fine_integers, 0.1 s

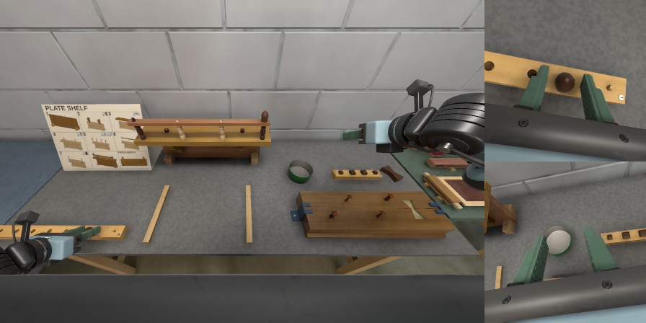R 507 -322 1116, 74 6 -67, 8 -100 0, 46. L 334 491 872, 66 -1 -75, -2 -100 0, 41. Base. Head 0 47. Camera 144 0 1398, 68 0 -73, 0 -100 0
50702,-32237,111578,-28344,-1136,-12670,4642,33366,49091,87238,29291,-254,11089,4098,0,0,0,4,8200

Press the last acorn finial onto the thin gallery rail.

50714,-32242,111568,-28343,-1136,-12669,4642,33396,49096,87261,29341,-276,11056,4098,18,-1,-4,-1,8201
